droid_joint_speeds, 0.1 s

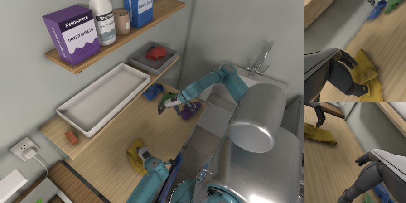R joints 96 51 -83 129 -116 70 -128, 455 -129 1003, 0 0 -100, 87 49 0, 96, tips 15 -12 123, 21 106 124, 4 106 125. L joints 101 58 -112 142 29 -63 81, 423 155 928, 13 -5 -99, -93 35 -14, 62, tips 15 -8 124, 21 -85 125, 4 -85 125. Torso joints 281. Base. Camera 205 432 1787, 37 -55 -75, -81 -58 3

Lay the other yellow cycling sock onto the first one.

[0.00, 0.00, 0.00, 0.00, 0.00, 0.00, 0.00, 0.00, 0.000, 0.000, 0.000, 0.000, 0.000, 0.000, 0.000, 0.000, 0.000, 0.17, -0.12, 0.12, -0.12, 0.40, -0.06, -0.05, 0.35, 0.000, 0.000, 0.000, 0.000, 0.000, 0.000, 0.000, 0.000, 0.000, 0.000, 0.000, 0.000, 0.00]
